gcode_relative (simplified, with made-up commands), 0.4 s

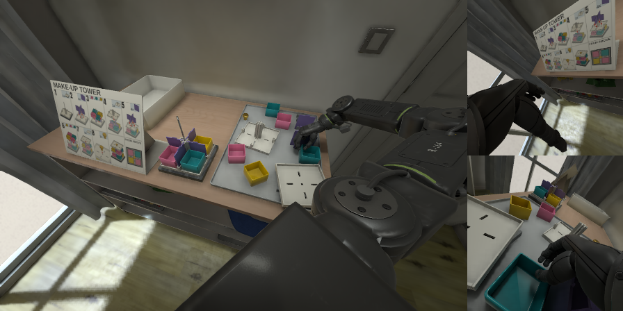R 296 -559 53, -14 19 -97, 78 63 1, 12, tips 13 27 105, 20 52 105, 6 53 106, -9 34 56, -21 32 50. L 503 265 248, 0 0 -100, -100 0 0, 81, tips 13 10 103, 18 -89 104, 3 -90 105, -11 -90 102, -24 -88 86. Base. Head -38 49. Camera 112 -47 527, 52 -40 -75, -61 -79 0

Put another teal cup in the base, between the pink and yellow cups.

T1 G91 G1 X0.4 Y0.3 Z0.1 A0.0 B0.0 C0.0 S0.0
T1 M100 (thumb) 0.1 6.0 0.1
T1 M100 (index) 0.1 -6.1 0.2
T1 M100 (middle) 0.0 -8.4 -0.1
